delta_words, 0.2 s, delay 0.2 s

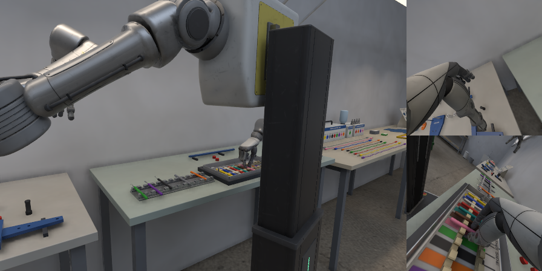R 232 383 1227, -6 100 -5, -83 -8 -55, 4, tips 16 36 134, 17 64 135, 7 48 72, -11 45 64. L -437 86 789, 0 100 0, 77 0 -64, 104, tips 9 10 133, 25 -112 135, 6 -113 135, -11 -113 131. Base. Camera 1261, 0 18 98, 100 -2 0

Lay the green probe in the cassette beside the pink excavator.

R left 23 up 44 near 15 open 1t500500500i500501500m500500502r500499505 L tipaway 0 B500500500
